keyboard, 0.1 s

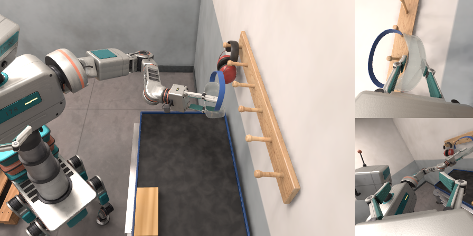R -435 572 513, 35 7 93, 89 30 -36, 144. L 175 787 782, 93 -13 -35, 13 99 0, 47. Camera 1133, 3 74 67, 100 -4 0

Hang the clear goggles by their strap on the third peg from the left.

L> r1 w1 x9
